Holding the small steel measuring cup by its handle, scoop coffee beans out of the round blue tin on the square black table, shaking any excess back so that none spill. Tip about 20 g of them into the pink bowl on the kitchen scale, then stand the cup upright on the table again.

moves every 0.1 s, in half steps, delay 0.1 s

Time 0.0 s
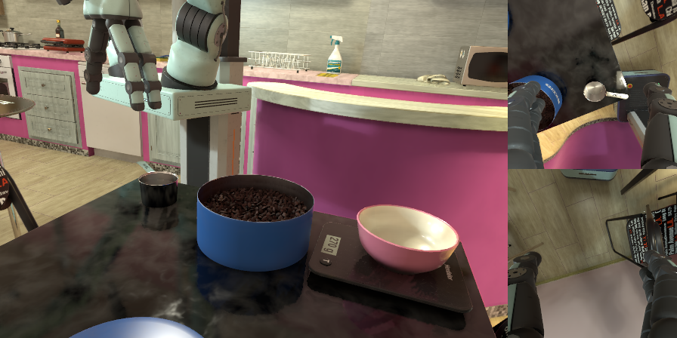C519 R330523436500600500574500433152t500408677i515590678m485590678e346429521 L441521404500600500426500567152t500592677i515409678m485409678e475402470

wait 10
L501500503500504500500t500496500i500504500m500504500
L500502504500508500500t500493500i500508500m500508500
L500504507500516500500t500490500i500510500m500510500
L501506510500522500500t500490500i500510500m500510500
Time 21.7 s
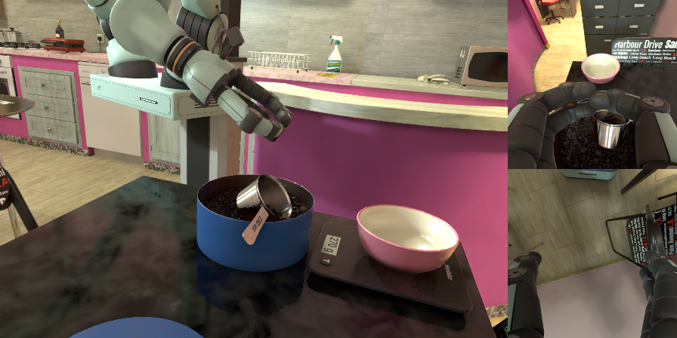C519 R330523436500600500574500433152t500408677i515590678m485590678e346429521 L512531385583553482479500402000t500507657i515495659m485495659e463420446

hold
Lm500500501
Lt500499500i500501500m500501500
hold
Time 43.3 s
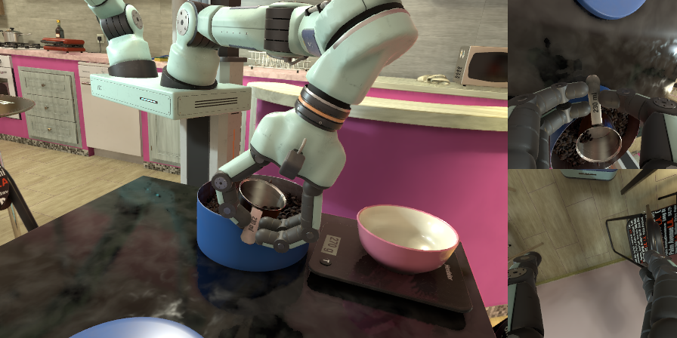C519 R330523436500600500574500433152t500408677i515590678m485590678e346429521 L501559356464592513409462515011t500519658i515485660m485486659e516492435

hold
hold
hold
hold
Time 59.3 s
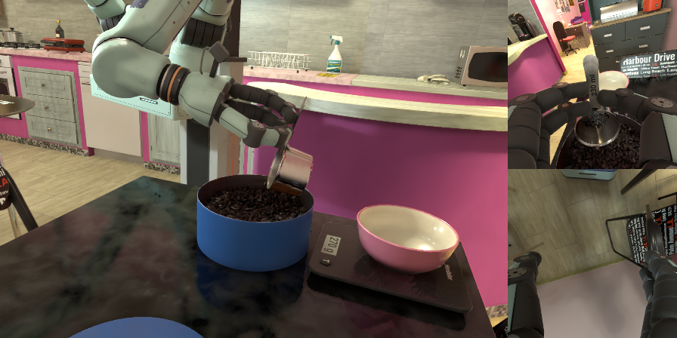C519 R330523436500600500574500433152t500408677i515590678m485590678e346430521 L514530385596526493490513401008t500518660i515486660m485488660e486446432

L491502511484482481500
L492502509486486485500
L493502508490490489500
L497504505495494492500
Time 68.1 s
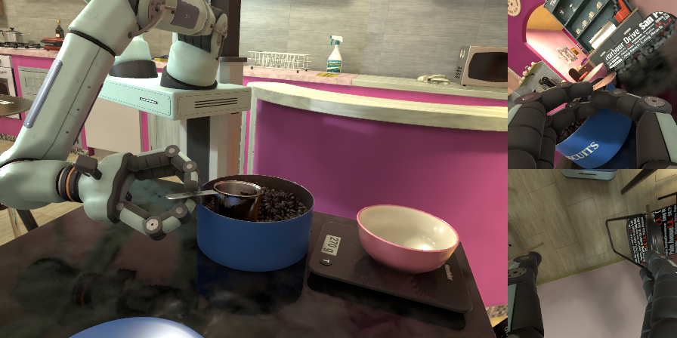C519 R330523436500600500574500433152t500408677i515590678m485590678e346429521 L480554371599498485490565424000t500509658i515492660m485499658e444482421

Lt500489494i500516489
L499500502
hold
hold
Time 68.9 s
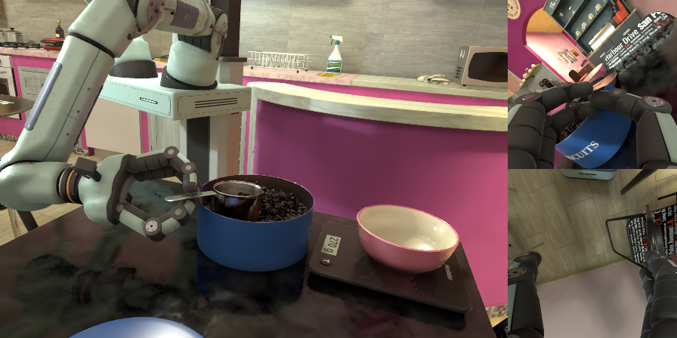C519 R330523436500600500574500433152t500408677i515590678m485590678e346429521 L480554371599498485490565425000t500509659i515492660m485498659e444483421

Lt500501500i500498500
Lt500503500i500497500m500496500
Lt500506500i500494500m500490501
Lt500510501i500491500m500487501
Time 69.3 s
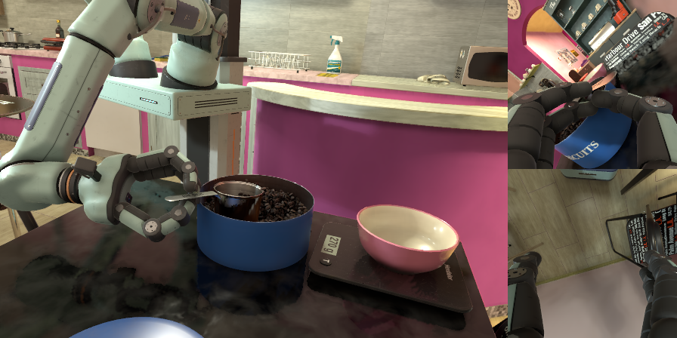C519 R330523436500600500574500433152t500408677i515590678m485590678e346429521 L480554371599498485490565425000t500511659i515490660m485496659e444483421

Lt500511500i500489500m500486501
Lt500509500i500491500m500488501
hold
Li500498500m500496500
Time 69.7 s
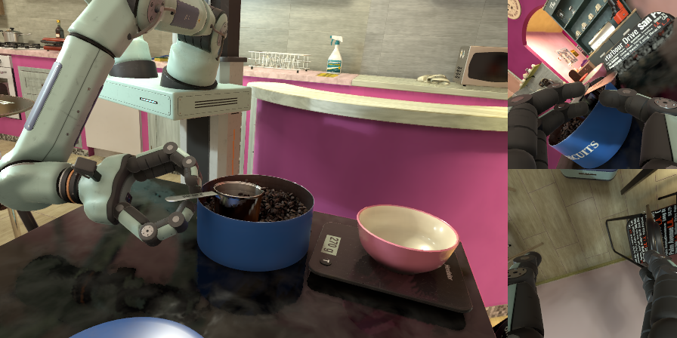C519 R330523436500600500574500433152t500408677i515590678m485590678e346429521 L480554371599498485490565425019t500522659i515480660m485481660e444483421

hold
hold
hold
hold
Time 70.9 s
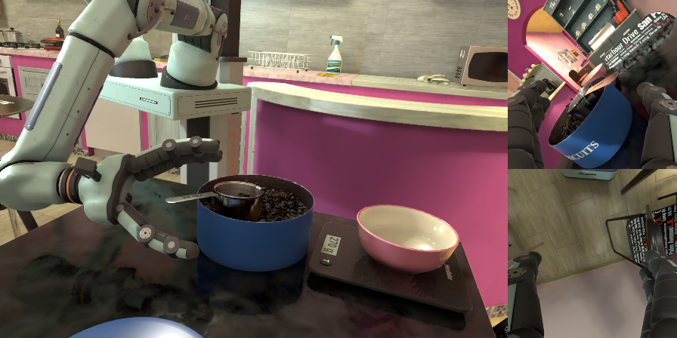C519 R330523436500600500574500433152t500408677i515590678m485590678e346429521 L480554371599498485490565425150t500587678i515415680m485415679e444483421

hold
hold
hold
hold
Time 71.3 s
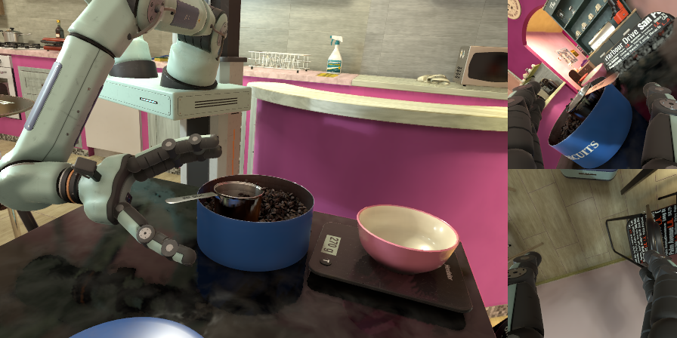C519 R330523436500600500574500433152t500408677i515590678m485590678e346429521 L480554371599498485490565425152t500592677i515410678m485409678e444483421

hold
hold
hold
hold
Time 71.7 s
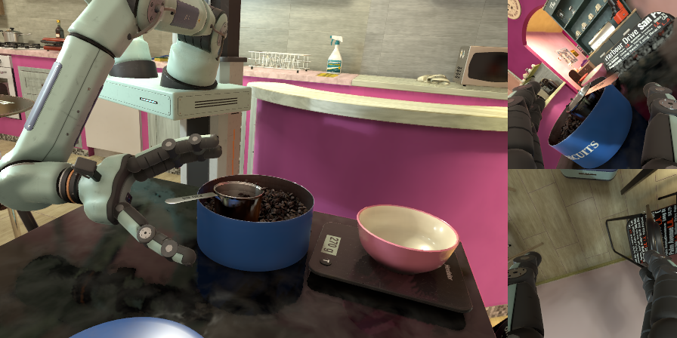C519 R330523436500600500574500433152t500408677i515590678m485590678e346429521 L480554371599498485490565425152t500592676i515410678m485410678e444483421

hold
hold
hold
hold
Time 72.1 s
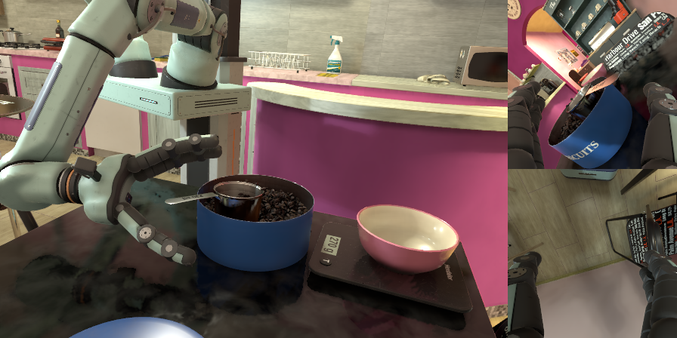C519 R330523436500600500574500433152t500408677i515590678m485590678e346429521 L480554371599498485490565425152t500592676i515410678m485410678e444483421

hold
hold
hold
hold
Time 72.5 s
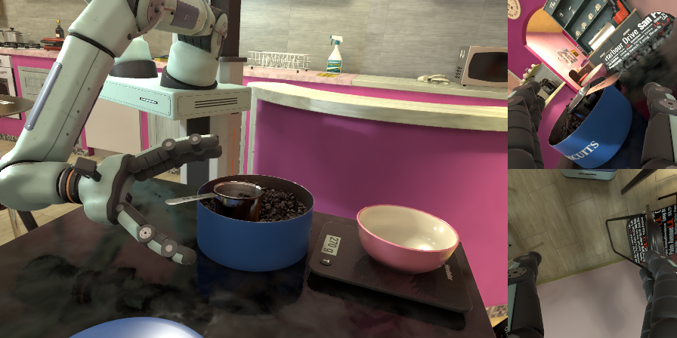C519 R330523436500600500574500433152t500408677i515590678m485590678e346429521 L480554371599498485490565425152t500592676i515410678m485410678e444483421

hold
hold
hold
hold
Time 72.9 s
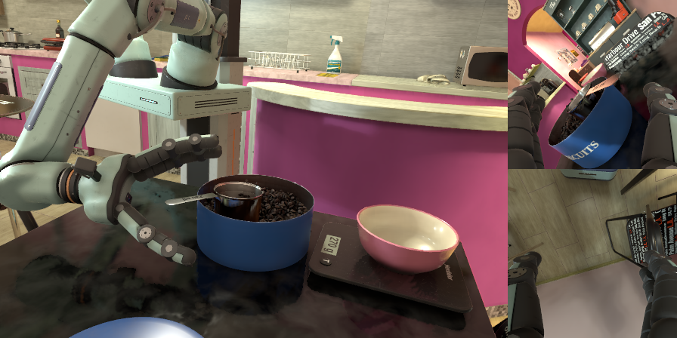C519 R330523436500600500574500433152t500408677i515590678m485590678e346429521 L480554371599498485490565425152t500592676i515410678m485410678e444483421

hold
hold
hold
hold
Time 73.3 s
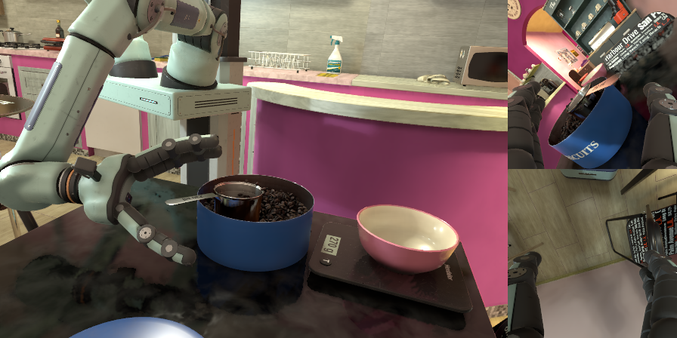C519 R330523436500600500574500433152t500408677i515590678m485590678e346429521 L480554371599498485490565425152t500592676i515410678m485410678e444483421

hold
hold
hold
hold
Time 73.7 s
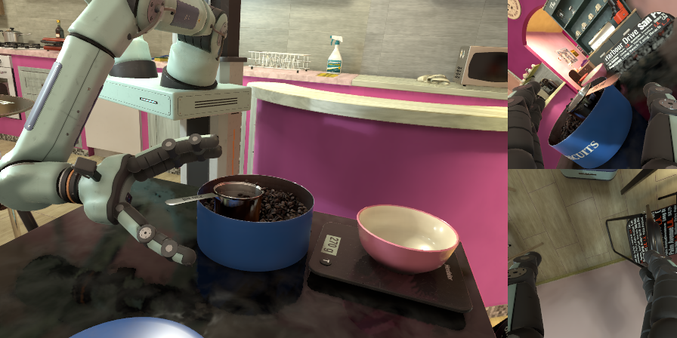C519 R330523436500600500574500433152t500408677i515590678m485590678e346429521 L480554371599498485490565425152t500592676i515410678m485410678e444483421

hold
hold
hold
hold
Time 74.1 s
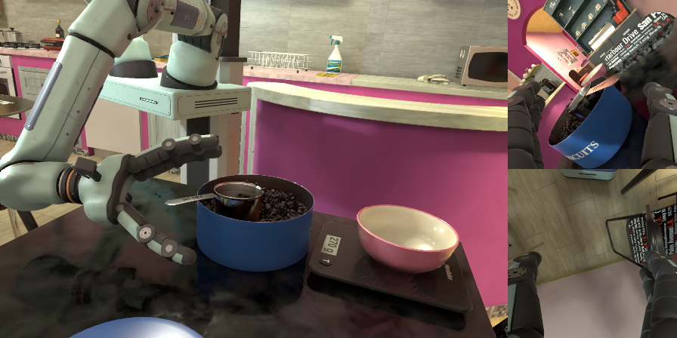C519 R330523436500600500574500433152t500408677i515590678m485590678e346429521 L480554371599498485490565425152t500592676i515410678m485410678e444483421

hold
hold
hold
hold
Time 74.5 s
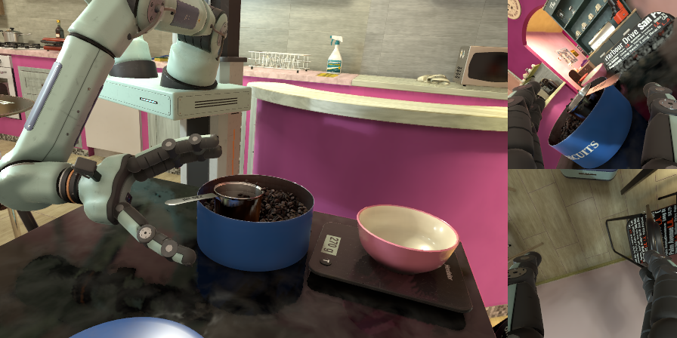C519 R330523436500600500574500433152t500408677i515590678m485590678e346429521 L480554371599498485490565425152t500592676i515410678m485410678e444483421

Lt500499500i500501500
Lt500495500i500504500m500504500
L500500500503502499500t500492500i500508500m500508500
L500500500504504498500t500490500i500510500m500510500
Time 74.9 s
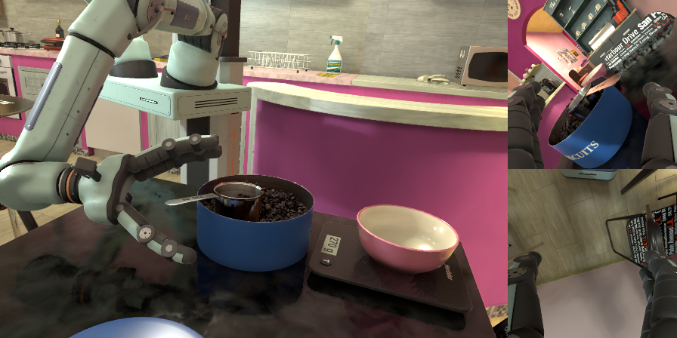C519 R330523436500600500574500433152t500408677i515590678m485590678e346429521 L480554371599498485490565425152t500590677i515411678m485411678e444483421

L500500500504504498500t500490500i500510500m500510500
L500498500507504497500t500491500i500510500m500510500
L500498500507506497500t500493500i500510500m500510500
L500500500508508495500t500494500i500511500m500510500
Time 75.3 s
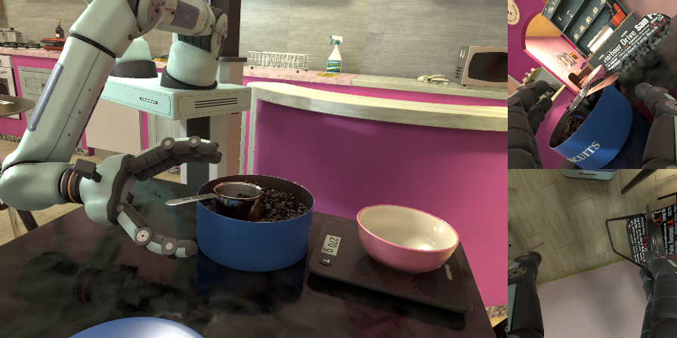C519 R330523436500600500574500433152t500408677i515590678m485590678e346429521 L480554371598497482489568428131t500577677i515424678m485424679e444482421

L502500501509510496500t500494500i500511500m500510500e495490501
L502500501510510495500t500494500i500511500m500510500
L500498500510512495500t500493500i500511500m500510500
L500500500513512494500t500492500i500511500m500511500
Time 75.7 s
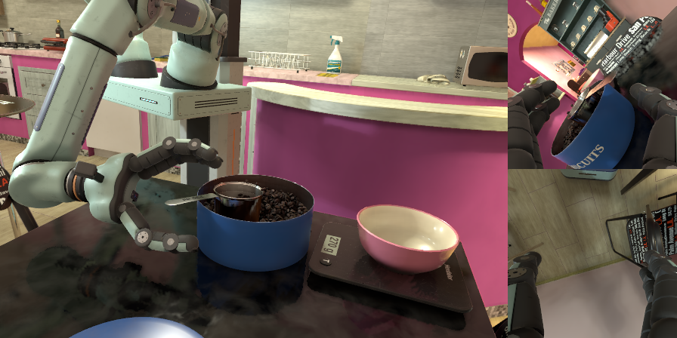C519 R330523436500600500574500433152t500408677i515590678m485590678e346429521 L480554370596494474486574434108t500569677i515439678m485437679e444480421

L500500500513512494500t500492500i500511500m500511500
L500500500513512494500t500492500i500512500m500511500
L500498500513514494500t500492500i500512500m500511500
L502498501511514493500t500491500i500512500m500511500
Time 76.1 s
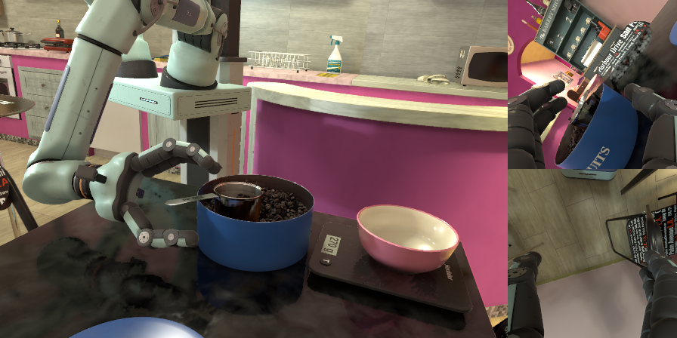C519 R330523436500600500574500433152t500408677i515590678m485590678e346429521 L480554370594493466484580442089t500561677i515450678m485449679e445479421

L502498501511512493500t500491500i500512500m500512500
L501498498513512494500t500491500i500512500m500512500
L501498498513512494500t500490500i500512500m500512500
L502500501512512496500t500489500i500506500m500512500
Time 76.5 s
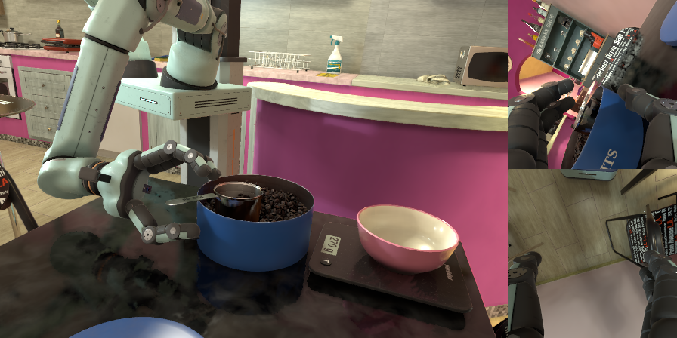C519 R330523436500600500574500433152t500408677i515590678m485590678e346429521 L480553370590493456483586451064t500550677i515464678m485462679e448477420

L500500500511512493500t500489500i500506500m500506500
L501498498511514493500t500489500m500505500e524494498
L503498499513514494500t500489500
L502498501513512494500t500496499i500503499m500504499
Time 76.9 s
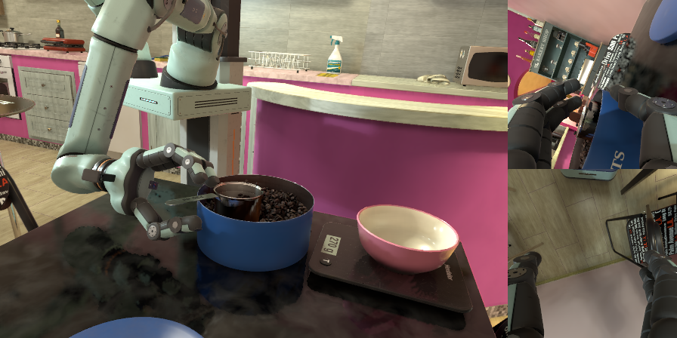C519 R330523436500600500574500433152t500408677i515590678m485590678e346429521 L480553369585493447483590461042t500537677i515473678m485472679e451476420

L500498500511512493500t500488496i500510497m500510497
L500498500511512493500t500497500i500501500m500501500
L503500499513512494500t500497500i500501500m500501500
L503498499513514494500i500495501m500495501
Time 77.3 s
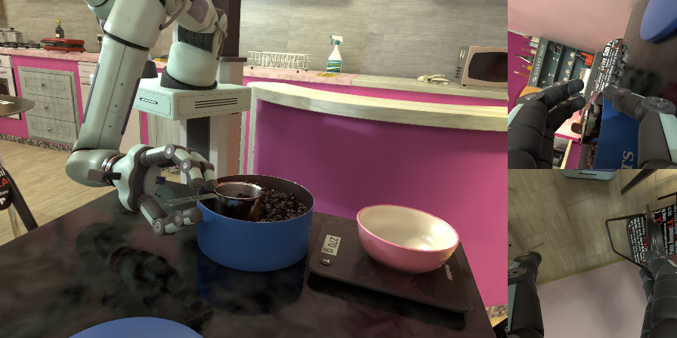C519 R330523436500600500574500433152t500408677i515590678m485590678e346430521 L480553369579494439484594471025t500526675i515479677m485479677e456474420

L503498499512514496500t500500501
L500498500512512496500e532492501
L500500500511512493500m500499500
L501498498511512493500
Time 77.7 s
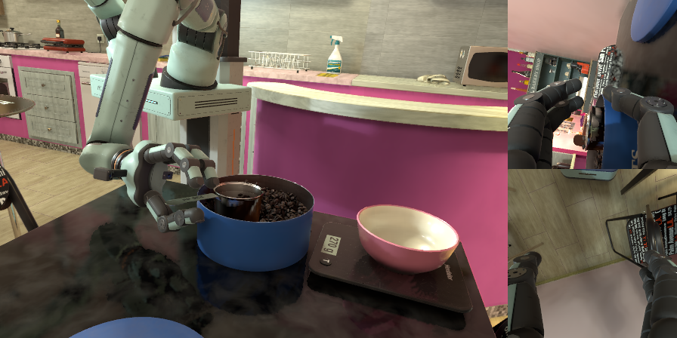C519 R330523436500600500574500433152t500408677i515590678m485590678e346429521 L480553369573498432485597481030t500528677i515475678m485475678e462472420

L500498500510512495500
L500496500510512495500
L502498501510510495500
L503500499509508496500
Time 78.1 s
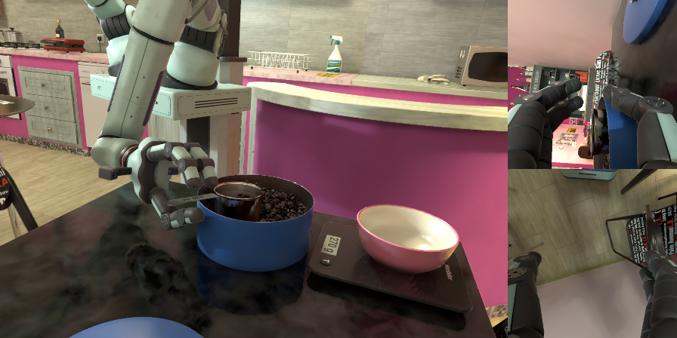C519 R330523436500600500574500433152t500408677i515590678m485590678e346429521 L480553368566501425489599491031t500527677i515474678m485474678e468469421

L501498498507508497500
L500498500507508497500
L502500501507506497500e520496502
L502500501504504498500
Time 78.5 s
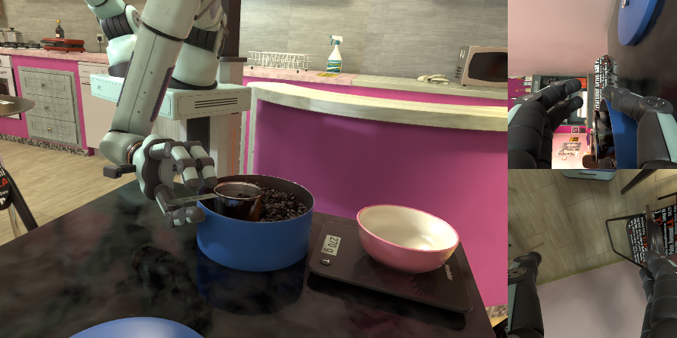C519 R330523436500600500574500433152t500408677i515590678m485590678e346429521 L480553368562503422491600497031t500527677i515474678m485474678e470468421

hold
hold
hold
hold
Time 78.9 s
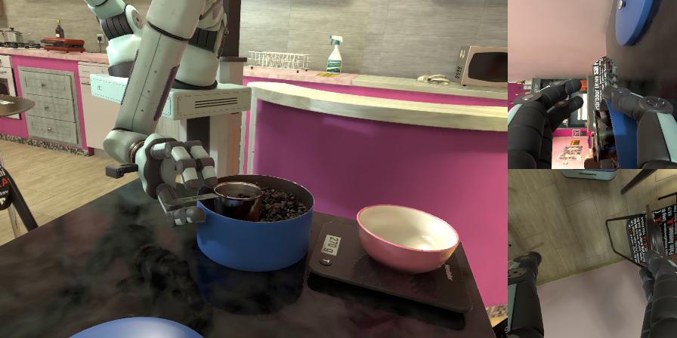C519 R330523436500600500574500433152t500408677i515590678m485590678e346429521 L481553368561504421492600499031t500527677i515474678m485474678e472468422

hold
hold
hold
hold
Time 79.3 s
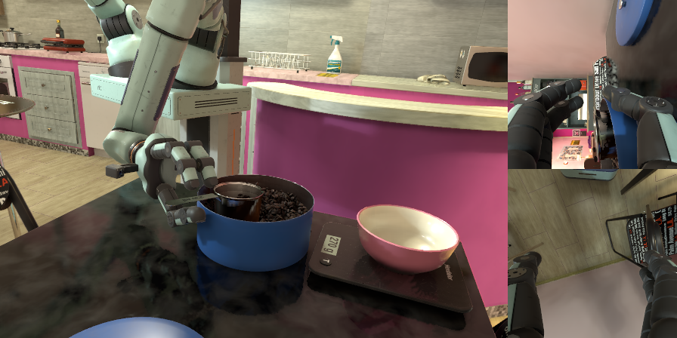C519 R330523436500600500574500433152t500408677i515590678m485590678e346429521 L481553368561504421492600499031t500527677i515474678m485474678e472468422

hold
hold
hold
hold
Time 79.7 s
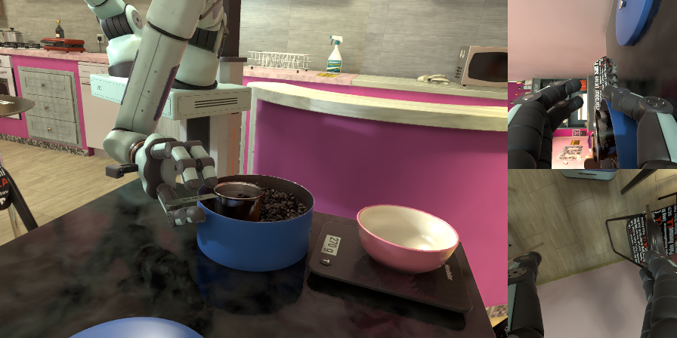C519 R330523436500600500574500433152t500408677i515590678m485590678e346429521 L481553368561504421492600499031t500527677i515474678m485474678e472468422

hold
hold
hold
hold
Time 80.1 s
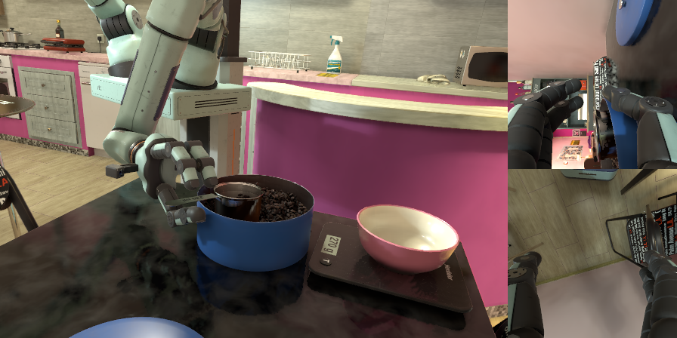C519 R330523436500600500574500433152t500408677i515590678m485590678e346429521 L481553368561504421492600499031t500527677i515474678m485474678e472468422

hold
hold
hold
hold
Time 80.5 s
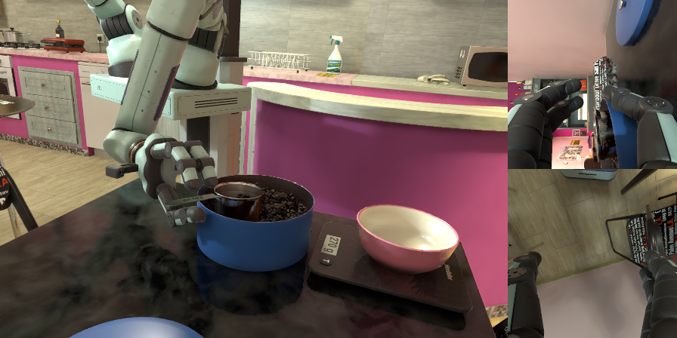C519 R330523436500600500574500433152t500408677i515590678m485590678e346429521 L481553368561504421492600499031t500527677i515474678m485474678e472468422

hold
hold
hold
hold
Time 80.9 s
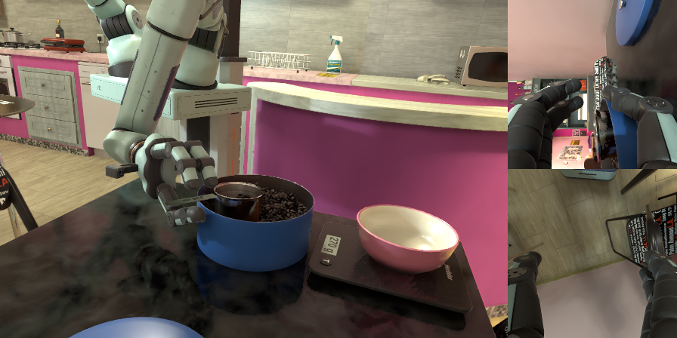C519 R330523436500600500574500433152t500408677i515590678m485590678e346429521 L481553368561504421492600499031t500527677i515474678m485474678e472468422

hold
hold
hold
hold
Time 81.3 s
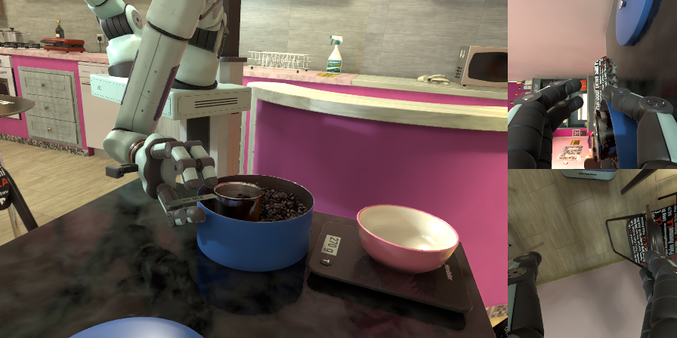C519 R330523436500600500574500433152t500408677i515590678m485590678e346429521 L481553368561504421492600499031t500527677i515474678m485474678e472468422

hold
hold
hold
hold
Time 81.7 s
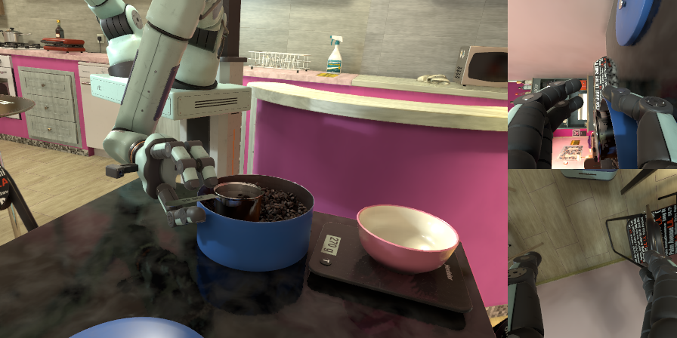C519 R330523436500600500574500433152t500408677i515590678m485590678e346429521 L481553368561504421492600499031t500527677i515474678m485474678e472468422

hold
hold
hold
hold
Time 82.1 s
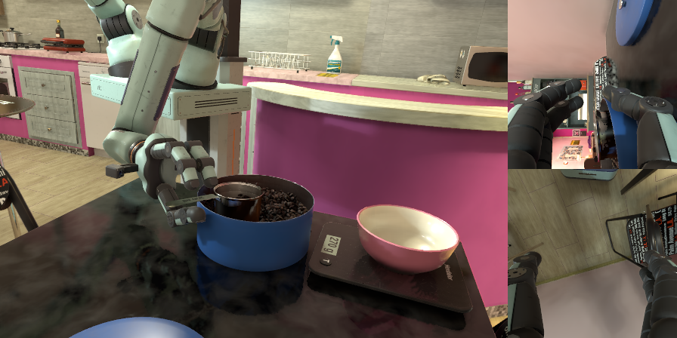C519 R330523436500600500574500433152t500408677i515590678m485590678e346429521 L481553368561504421492600499031t500527677i515474678m485474678e472468422

hold
hold
hold
hold
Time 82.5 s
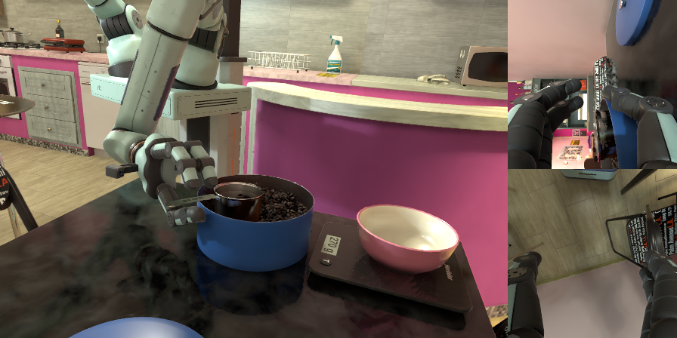C519 R330523436500600500574500433152t500408677i515590678m485590678e346429521 L481553368561504421492600499031t500527677i515474678m485474678e472468422

hold
hold
hold
hold
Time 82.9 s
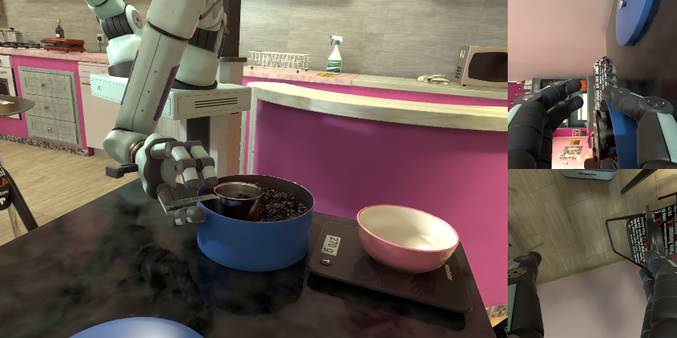C519 R330523436500600500574500433152t500408677i515590678m485590678e346429521 L481553368561504421492600499031t500527677i515474678m485474678e472468422

hold
hold
hold
hold
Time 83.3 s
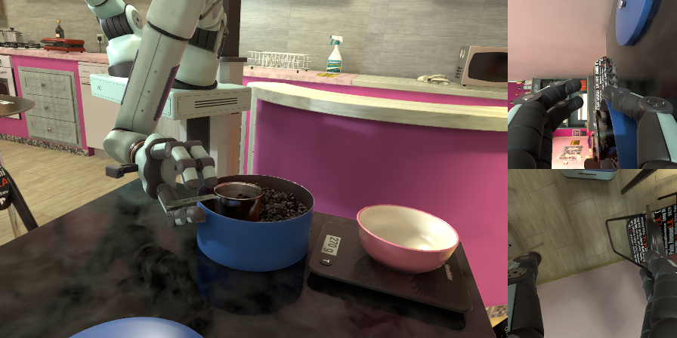C519 R330523436500600500574500433152t500408677i515590678m485590678e346429521 L481553368561504421492600499031t500527677i515474678m485474678e472468422

hold
hold
hold
hold
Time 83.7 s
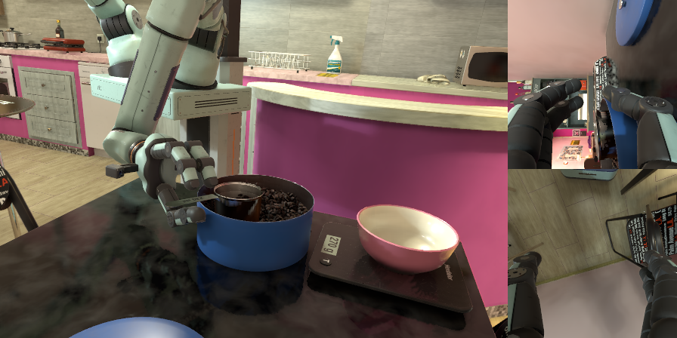C519 R330523436500600500574500433152t500408677i515590678m485590678e346429521 L481553368561504421492600499031t500527677i515474678m485474678e472468422

hold
hold
hold
hold
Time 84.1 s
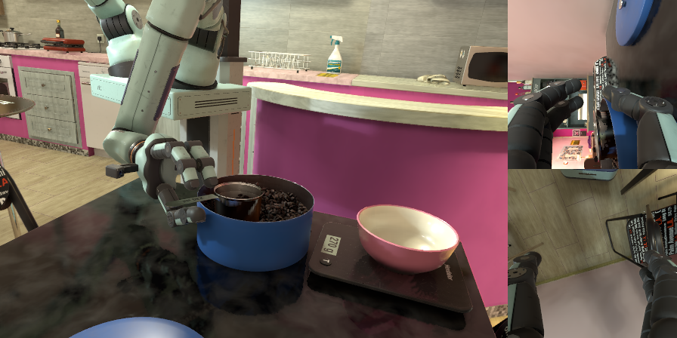C519 R330523436500600500574500433152t500408677i515590678m485590678e346429521 L481553368561504421492600499031t500527677i515474678m485474678e472468422

hold
hold
hold
hold
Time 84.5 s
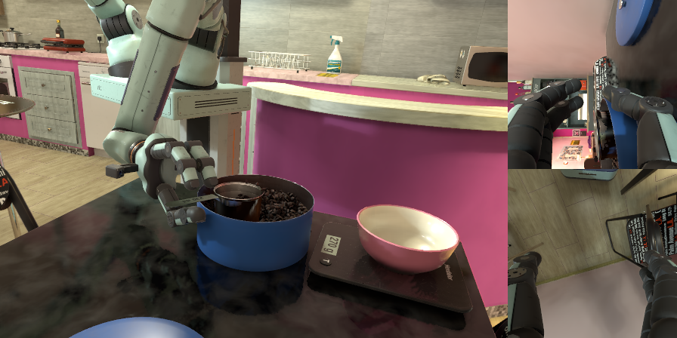C519 R330523436500600500574500433152t500408677i515590678m485590678e346429521 L481553368561504421492600499031t500527677i515474678m485474678e472468422

hold
hold
hold
hold
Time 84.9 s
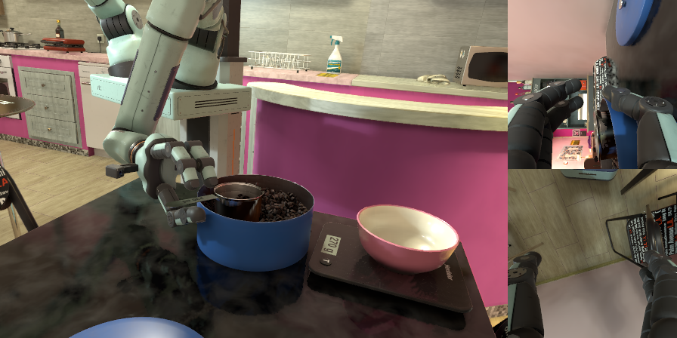C519 R330523436500600500574500433152t500408677i515590678m485590678e346429521 L481553368561504421492600499031t500527677i515474678m485474678e472468422

hold
hold
hold
hold
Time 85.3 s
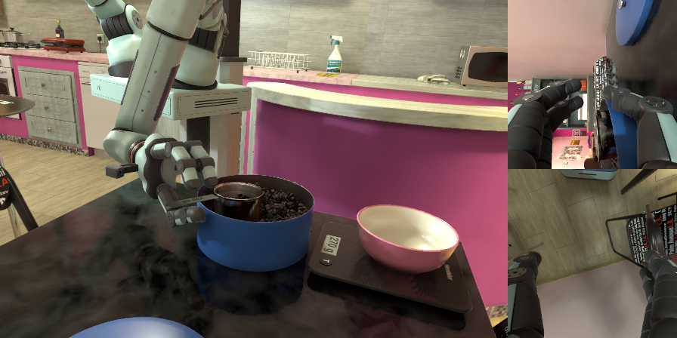C519 R330523436500600500574500433152t500408677i515590678m485590678e346429521 L481553368561504421492600499031t500527677i515474678m485474678e472468422

hold
hold
hold
L499502506t500496500i500503500m500503500
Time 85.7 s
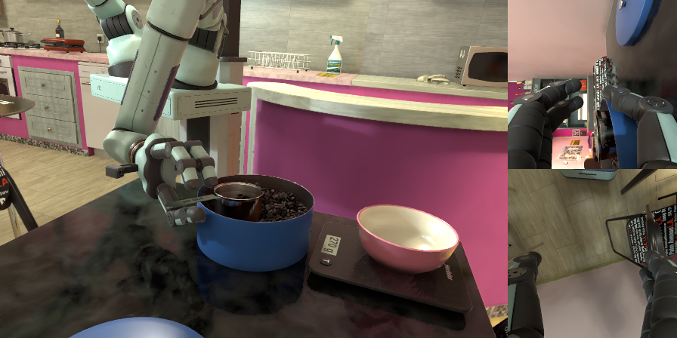C519 R330523436500600500574500433152t500408677i515590678m485590678e346429521 L481553368561504421492600499031t500527677i515474678m485474678e472468422

L499504513t500494500i500504500m500505500
Li500504500
Lt500494500i500504500m500505500
Lt500494500i500504500m500505500
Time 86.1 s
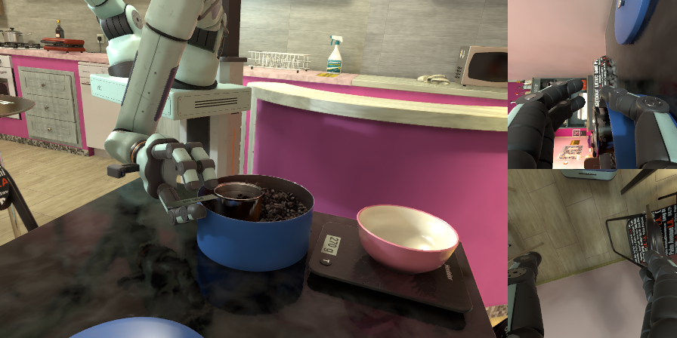C519 R330523436500600500574500433152t500408677i515590678m485590678e346429521 L481553370561504421492600499022t500522677i515477678m485478678e471468421

Lt500494500i500504500m500505500
Lt500494500i500504500m500505500
Lt500494500i500504500m500505500
Lt500494500i500504500m500505500
